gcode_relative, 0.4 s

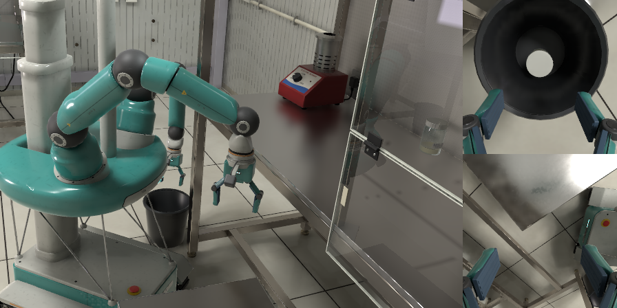R 568 -200 726, 0 0 -100, -99 -14 0, 90. L 18 552 283, 2 -17 -99, -99 -10 0, 80. Camera 911 -1287 1414, -29 86 -43, 93 36 9

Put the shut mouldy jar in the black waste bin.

M2
